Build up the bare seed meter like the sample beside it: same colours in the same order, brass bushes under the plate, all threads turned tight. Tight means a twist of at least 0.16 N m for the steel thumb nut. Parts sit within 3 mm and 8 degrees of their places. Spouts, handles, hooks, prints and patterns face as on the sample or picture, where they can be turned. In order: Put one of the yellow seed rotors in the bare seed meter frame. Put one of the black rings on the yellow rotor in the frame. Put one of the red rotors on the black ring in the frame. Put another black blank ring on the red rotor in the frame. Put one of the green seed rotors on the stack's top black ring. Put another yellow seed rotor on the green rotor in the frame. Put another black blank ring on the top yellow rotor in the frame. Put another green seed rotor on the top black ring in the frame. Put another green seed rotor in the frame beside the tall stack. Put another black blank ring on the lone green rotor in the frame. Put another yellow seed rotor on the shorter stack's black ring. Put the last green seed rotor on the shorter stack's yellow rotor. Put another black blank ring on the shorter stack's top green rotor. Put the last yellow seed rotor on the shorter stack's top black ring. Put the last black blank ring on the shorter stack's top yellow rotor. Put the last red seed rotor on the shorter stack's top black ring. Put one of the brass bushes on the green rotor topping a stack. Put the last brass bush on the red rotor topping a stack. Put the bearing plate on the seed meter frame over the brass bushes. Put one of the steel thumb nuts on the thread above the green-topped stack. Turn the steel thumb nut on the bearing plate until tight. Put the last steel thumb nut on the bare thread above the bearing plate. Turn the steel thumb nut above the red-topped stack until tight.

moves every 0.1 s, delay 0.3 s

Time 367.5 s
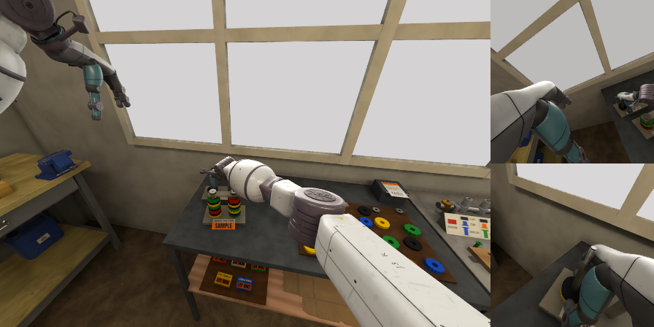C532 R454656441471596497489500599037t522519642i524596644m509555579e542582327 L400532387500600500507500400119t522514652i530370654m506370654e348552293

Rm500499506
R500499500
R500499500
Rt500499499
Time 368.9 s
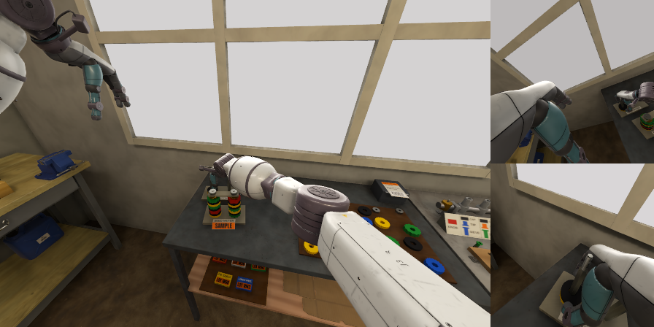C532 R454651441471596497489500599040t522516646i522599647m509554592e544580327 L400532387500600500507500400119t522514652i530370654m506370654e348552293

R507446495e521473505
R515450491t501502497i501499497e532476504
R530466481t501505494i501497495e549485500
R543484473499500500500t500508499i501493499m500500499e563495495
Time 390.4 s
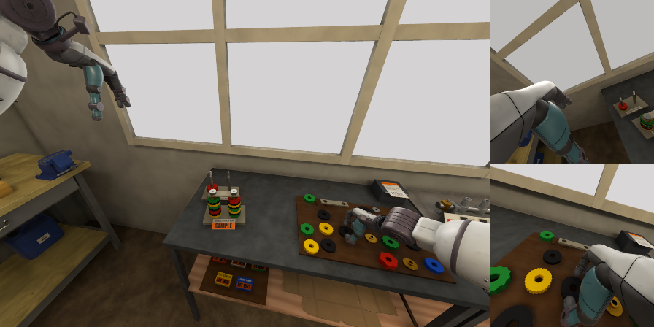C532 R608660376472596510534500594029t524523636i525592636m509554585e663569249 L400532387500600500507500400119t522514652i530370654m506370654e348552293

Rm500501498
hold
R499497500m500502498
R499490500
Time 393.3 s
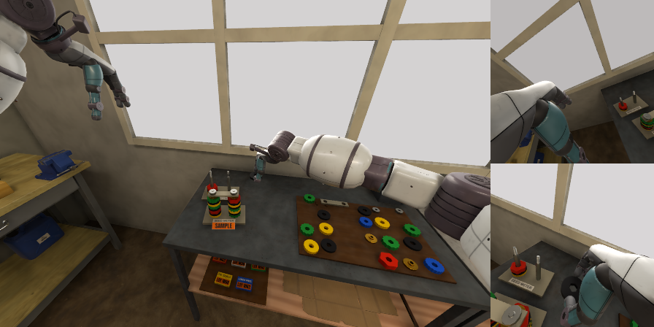C532 R509618421471596500503501600030t524524636i524592636m509556578e610563316 L400532387500600500507500400119t522514652i530370654m506370654e348552293

R447505525501495500500e443503518
R449508524501496500500e442504515
R452510522501497501500e443505511
R462508518501497500500e453503507
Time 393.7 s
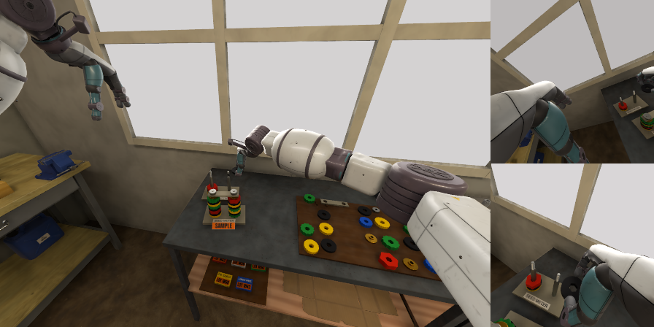C532 R488617431471596498497501600030t524524636i524592636m509556578e589562325 L400532387500600500507500400119t522514652i530370654m506370654e348552293

R475507512501498500500e467503503
R488506506
R496502503
hold
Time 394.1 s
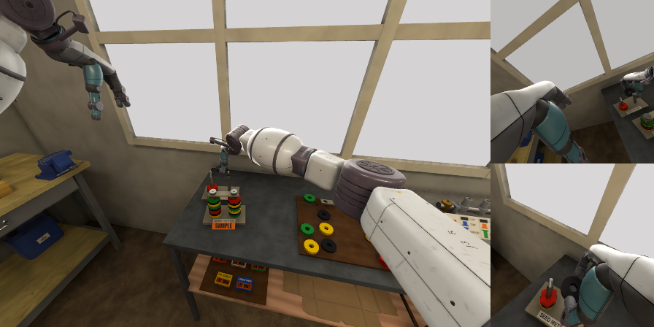C532 R469620440471596496491501600030t524524636i524592636m509556578e566563330 L400532387500600500507500400119t522514652i530370654m506370654e348552293

hold
hold
hold
hold
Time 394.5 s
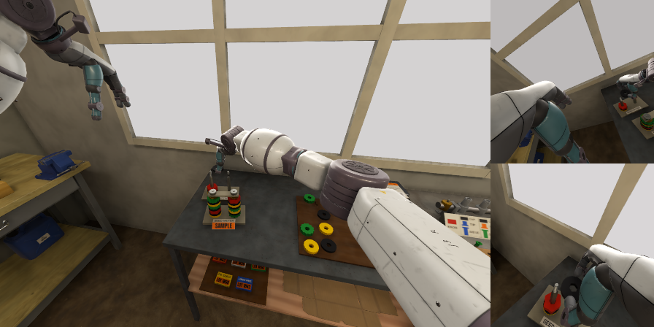C532 R465622442471596497490500600030t524524636i524592636m509556578e561564331 L400532387500600500507500400119t522514652i530370654m506370654e348552293

R500500500
hold
R498500500
R490500499i501491498
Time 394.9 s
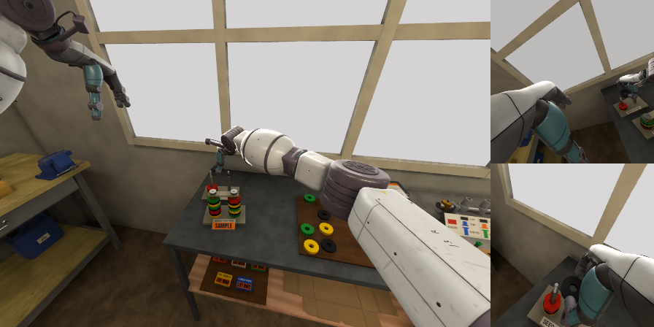C532 R465622442471596497490500600030t524524636i524592636m509556578e561564331 L400532387500600500507500400119t522514652i530370654m506370654e348552293

R481501499
R476502498t501511497
R476503498t501510497
R484507499
R493513500
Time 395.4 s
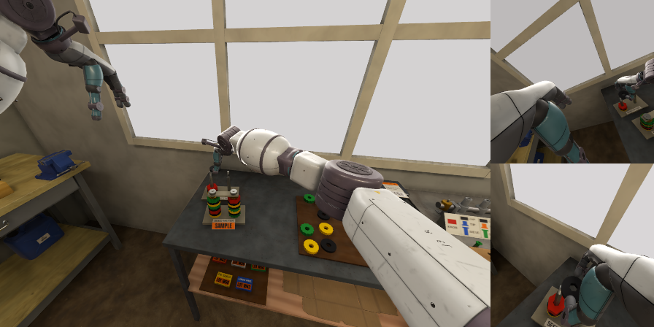C532 R460622442471596497490500600030t524524636i524593637m509556578e558564331 L400532387500600500507500400119t522514652i530370654m506370654e348552293

R500520500
R501524500e498509498
R501523500
R500519500
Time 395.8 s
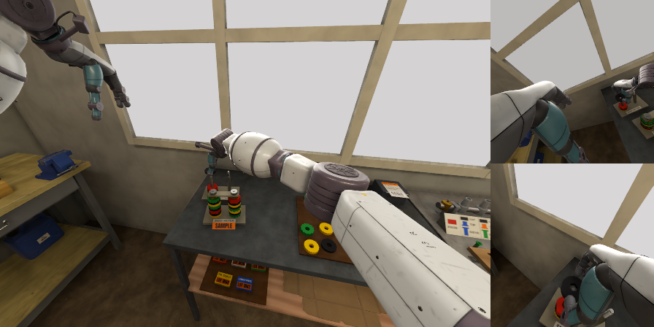C532 R455626441471596497490500600030t525524636i524593637m509556578e552566331 L400532387500600500507500400119t522514652i530370654m506370654e348552293

R499517499
R499520500
R500526500
R500530500
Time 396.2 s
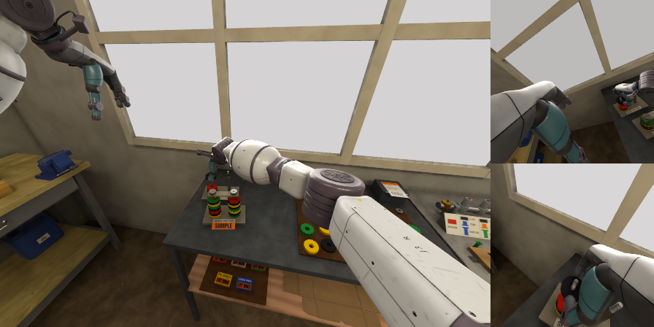C532 R455634441471596497490500600030t525524635i524593637m509556578e550570330 L400532387500600500507500400119t522514652i530370654m506370654e348552293

R500527501
R500521501
R500510500
R500504500
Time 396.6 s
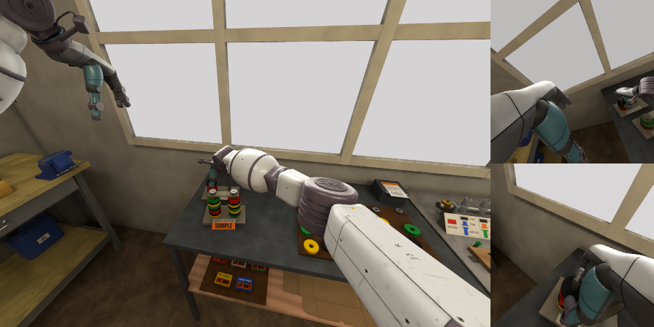C532 R455645441471596497490500600030t525524635i524593637m509556578e548575329 L400532387500600500507500400119t522514652i530370654m506370654e348552293

hold
hold
R500501500500499500500t500507498i501494498
Rt500502499i500498499
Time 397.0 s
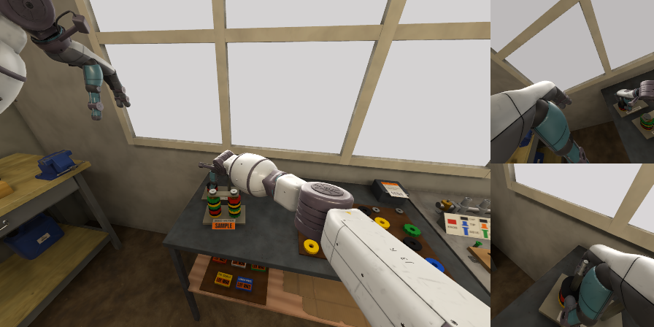C532 R455648441471596497490500600030t525524635i524593637m509556578e546578328 L400532387500600500507500400119t522514652i530370654m506370654e348552293

Rt500500501i500500501
Rt500499502i500501502
Rt498499502i500501503
Rt499498503i499502503
Rt499496506i498503506
Rt498494510i498503508m500499504
Rt498494508i498505508m500498509
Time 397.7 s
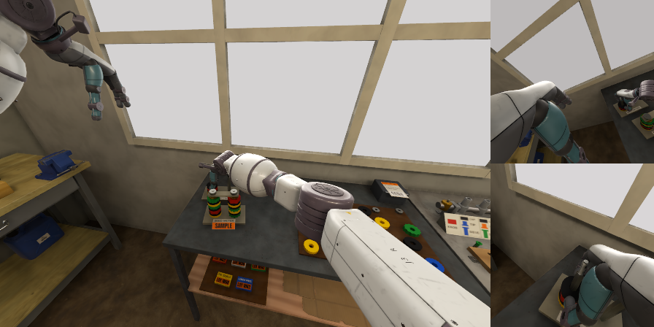C532 R455648441471596497490500599032t524523637i524594639m509556578e546578328 L400532387500600500507500400119t522514652i530370654m506370654e348552293

Rt497499503i499503504m500498509
Rt499500499i500501500m500499509
Rt500500499m500500506
Ri500500499
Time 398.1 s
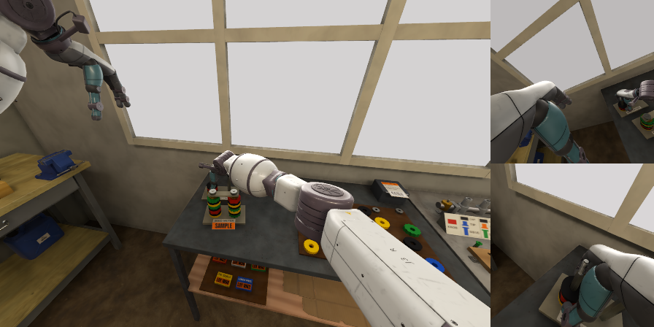C532 R455649441471596497490500599040t522516647i522599648m509554584e546578328 L400532387500600500507500400119t522514652i530370654m506370654e348552293

Rm500501502
hold
Rm500500501
R500498500
R500491500e503492503
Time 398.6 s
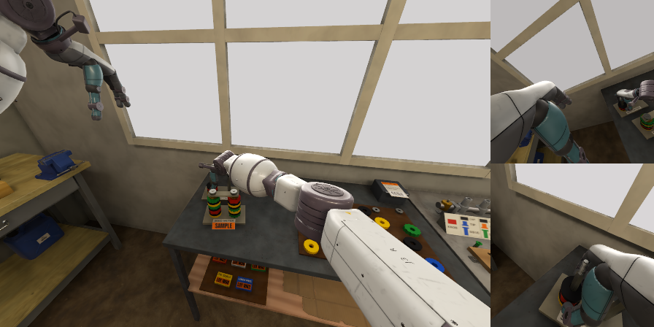C532 R455649441471596497490500599040t522516646i522600647m509554592e546578328 L400532387500600500507500400119t522514652i530370654m506370654e348552293

R500481500
R500465500
R501453500
R503445500e514472506
R509447498t501502497i501499497e518471505
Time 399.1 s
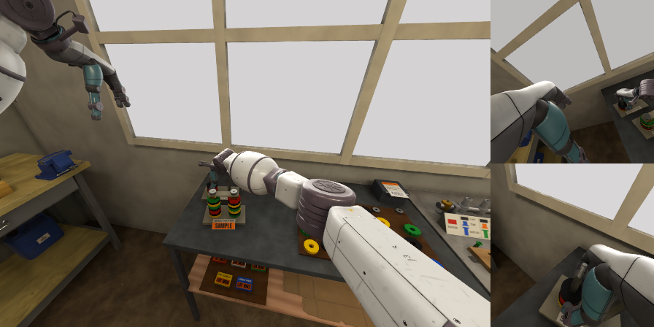C532 R455645441471596497490500599040t522516646i522600647m509554593e548576329 L400532387500600500507500400119t522514652i530370654m506370654e348552293

R526462495499502500500t501504494i501497496e534480502
R546480494499503500500t501508499i501492499m500500498e551491498
R558497492499504500500t500501498i500499498m500500501e559500494
R561502492500504501500t500503499i500498499m500501500e558502491
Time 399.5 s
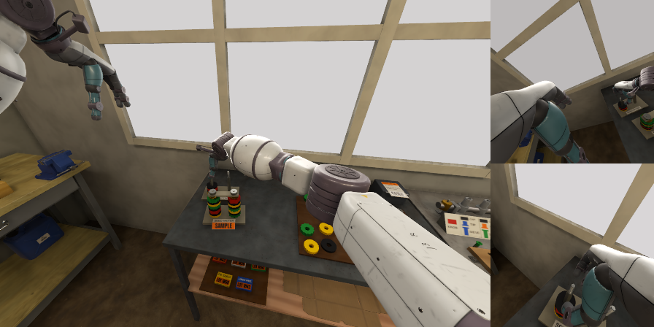C532 R456625441471596498490499599040t522517645i522599647m509554593e554566331 L400532387500600500507500400119t522514652i530370654m506370654e348552293

R560503491500504501500t501510497i502490497m500500498e555502487
R559505490499504500500t500499497i500500497m500500501e552503486
R558507490499505500500t500504499i500496499m500499499e549504485
R558508491499505500500t500494499i499507499m500500502e547503483
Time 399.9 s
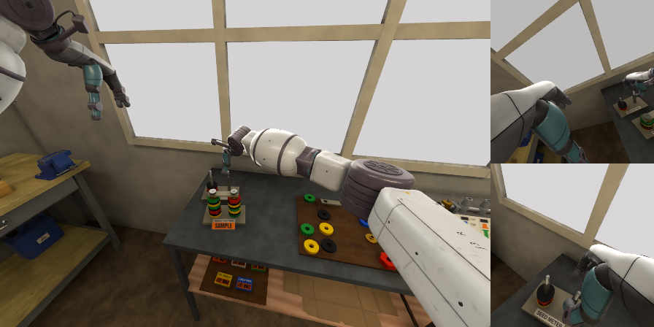C532 R476620438471596499495499600033t523521642i523595643m509554593e575563329 L400532387500600500507500400119t522514652i530370654m506370654e348552293

R559508492499505500500t500496499i499504499e544502481
R559510492499504500500i500504499e541503480
R558513491499504500500e540505479
R557513491500504500500e538505478
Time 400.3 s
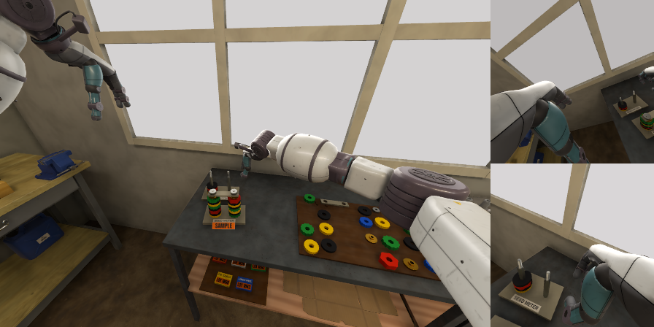C532 R500622434471596501502499600027t523525640i524591642m509554592e596565323 L400532387500600500507500400119t522514652i530370654m506370654e348552293

R557513491500505500500e536504477
R557512492500505500500e534503477
R557512491499505500500e532503477
R557515491499504500500e531504476
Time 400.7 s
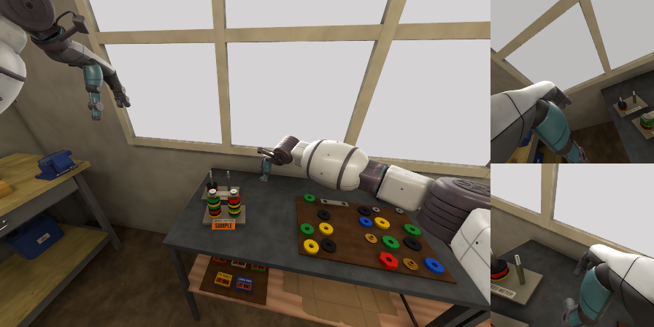C532 R523627430471596503508500600034t523521638i524595641m509554593e612567314 L400532387500600500507500400119t522514652i530370654m506370654e348552293

R557514492500504500500e529503476
R556516492500505500500e527503476
R555520491500505500500e524505477
R552525492499505500500
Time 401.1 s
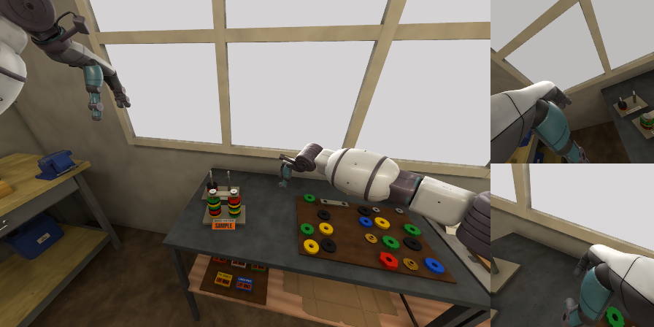C532 R543632427471596504514500599034t523521638i524595641m509554593e626568304 L400532387500600500507500400119t522514652i530370654m506370654e348552293

R546528493499504500500
R539529494500504500500
R527523496
R517515498500502499500
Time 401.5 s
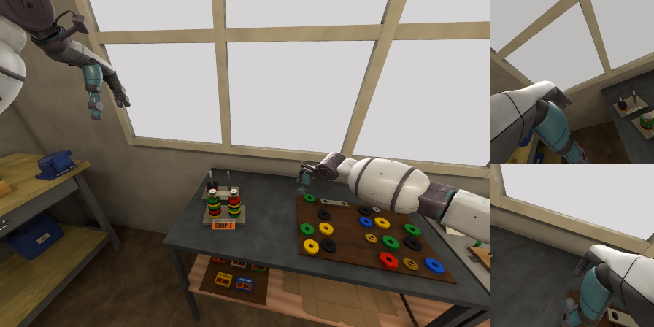C532 R569640424471596506521500598034t523521638i524595641m509554593e635570295 L400532387500600500507500400119t522514652i530370654m506370654e348552293

R507507499
hold
hold
R500500500
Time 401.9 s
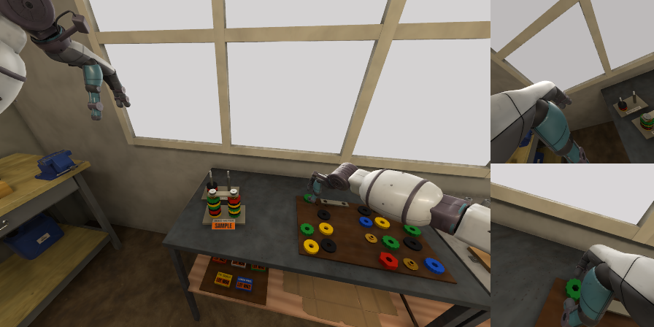C532 R580649422471595507525500597034t523521638i524595641m509554593e639574290 L400532387500600500507500400119t522514652i530370654m506370654e348552293

hold
hold
R503506507e496500505
R505512513e491502508
